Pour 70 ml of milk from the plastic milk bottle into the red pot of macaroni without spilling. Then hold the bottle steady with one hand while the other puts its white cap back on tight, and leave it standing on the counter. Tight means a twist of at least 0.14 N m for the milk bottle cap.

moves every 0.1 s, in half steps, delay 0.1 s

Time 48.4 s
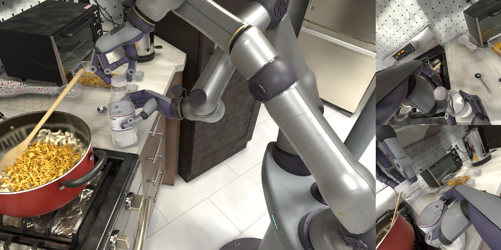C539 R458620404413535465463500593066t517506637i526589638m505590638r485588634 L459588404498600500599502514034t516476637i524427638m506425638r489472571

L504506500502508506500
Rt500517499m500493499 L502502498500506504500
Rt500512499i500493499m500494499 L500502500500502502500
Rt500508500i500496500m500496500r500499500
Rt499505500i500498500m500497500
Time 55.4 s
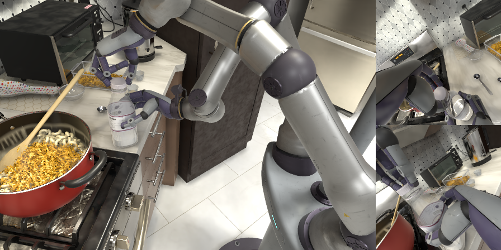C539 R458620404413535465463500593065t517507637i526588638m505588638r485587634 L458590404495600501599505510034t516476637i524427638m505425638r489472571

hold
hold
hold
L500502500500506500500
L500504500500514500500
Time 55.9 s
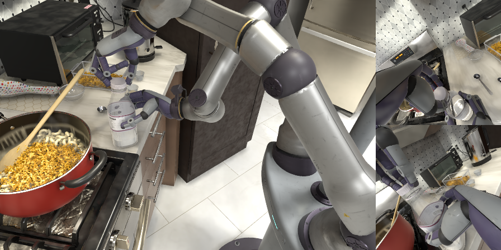C539 R458620404413535465463500593065t517507637i526588638m505588638r485587634 L458590405495600501600505508034t516476637i524427638m505425638r489472571

L500504500498520500500
L500504502498520498500
L500504502500520498500
L500504500500520498500
L500504498500520498500
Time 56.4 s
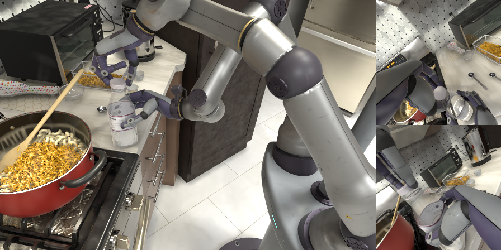C539 R458620404413535465463500593065t517506637i526588638m505588638r485587634 L459590405496600501599504489033t517476637i524427638m505426638r489472571

L500504500500522498500
L500500500500494500500
hold
hold
hold
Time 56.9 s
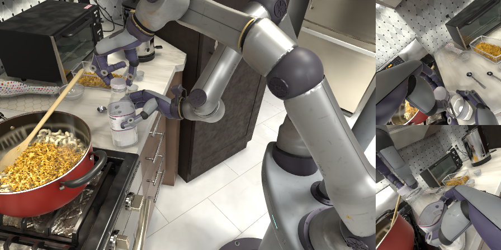C539 R458620404413535465463500593065t517507637i526588638m506588638r485587634 L459590405496600501599504488033t517477637i524427638m506426638r489472571

hold
hold
hold
hold
hold
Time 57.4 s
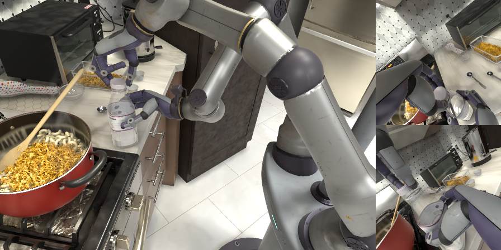C539 R458620404413535465463500593065t517507637i526588638m505588638r485587634 L459590405496600501599504488033t517477637i524427638m506426638r489472571

L500502500500498500500
L500502500500494498500
L500502500500488496500
L498504500502488496500
L498504498502488498500
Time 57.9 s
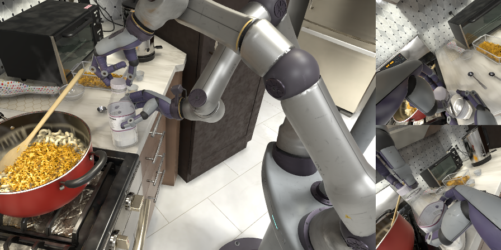C539 R458620404413535465463500593065t517506637i526588638m505588638r485587634 L459590405498600501600502495033t516477637i524428638m505426638r489472571

L498504498500490496500
L498504500500490496500i500510497m500510496
L498504500500492496500
L500504500500492498500
L500504500500492498500
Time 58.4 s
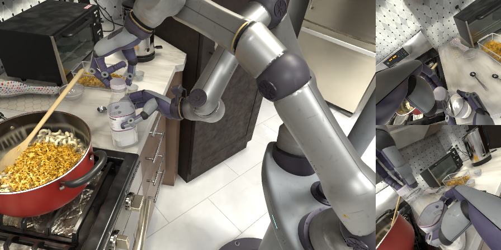C539 R458620404413535465463500593065t517506637i526588638m505588638r485587634 L458590405500600502600500504033t515477637i524428638m505426637r489472571

L500504500500494498500
L498504500500494498500
hold
L500504500500496500500
L500504500500494500500
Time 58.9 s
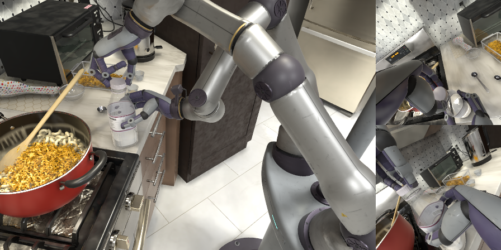C539 R458620404413535465463500593065t517506637i526588638m506588638r485587634 L458590405501600502600499508033t514477637i524428638m506426637r489472571

Lt504478495
hold
hold
hold
Lt505477495
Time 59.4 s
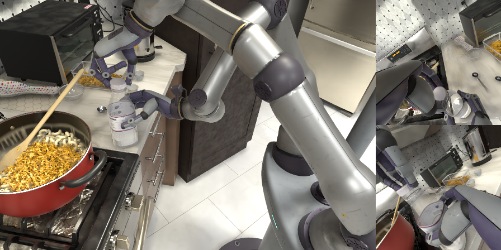C539 R458620404413535465463500593065t517506637i526588638m506588638r485587634 L458590405500600502599499510033t514477637i524428638m505426637r489472571

hold
Rt502506501i500499500
hold
hold
Rt502509500i500497500r500499499
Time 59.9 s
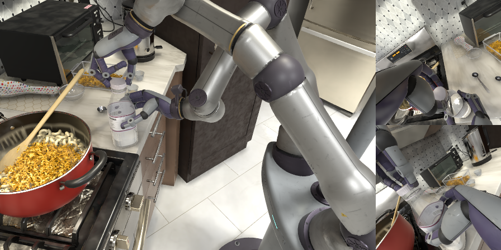C539 R458620404413535465463500593065t517506637i526588638m506588638r485587634 L458590405500600502599499510033t515477637i524428638m506426637r489472571

Rt502514499i500495499m500495499r500498499
Rt502519499i500492499m500494499r500497499
Rt502518499r500498500
Rt501513500i500495500m500495499
Rt501509500i500497500m500496499
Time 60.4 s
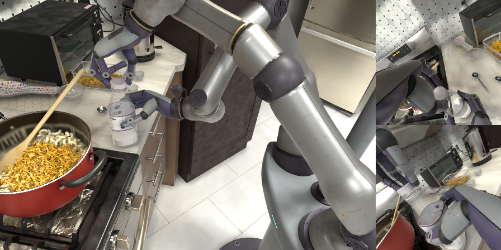C539 R458620404413535465463500593062t517508637i526587638m505588638r485587634 L458590405500600502599499510033t517477637i524428638m506426637r489472571

Rt501506500i500499500m500497499
Rt501505500r500499500
Rt501504500i501500500m500498500
Rt500503500
Rm500499500
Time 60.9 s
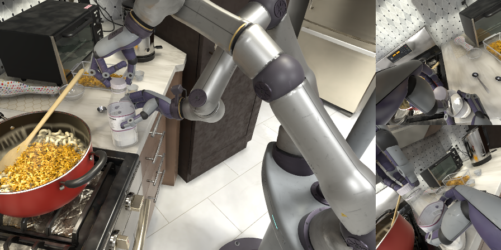C539 R458620404413535465463500593065t517507637i526588638m506588638r485587634 L458590405500600502599499510033t517477637i524428638m505426637r489472571

hold
Rt501506500m500498499
Rt501507500i500498500
Rt501508500m500497499
Rt501509500i500497500
